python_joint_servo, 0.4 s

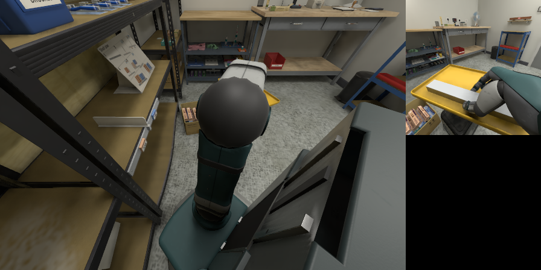R joints 67 -2 115 15 55, 306 -490 752, 62 -20 -76, -31 -95 0, 13, tips 16 27 124, 15 66 125, 7 45 63. Torso joints 179. Base. Head -46 49. Camera -6 116 1129, 46 -48 -75, -72 -69 0
arm.servo_j([1.172, -0.037, 2.002, 0.261, 0.953])
arm.gripper.move(0.013)
arm.move_thumb(0.016, 0.027, 0.124)
arm.move_index(0.015, 0.066, 0.125)
arm.move_middle(0.007, 0.045, 0.063)
torso.move(0.179)
base.move(0.000, 0.000, 0.000)
head.move(-0.808, 0.849)

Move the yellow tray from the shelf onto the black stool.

arm.servo_j([1.174, -0.039, 2.003, 0.260, 0.951])
arm.gripper.move(0.000)
arm.move_thumb(0.018, 0.059, 0.111)
arm.move_index(0.021, 0.033, 0.110)
base.move(0.000, 0.000, -0.184)
head.move(-0.806, 0.849)
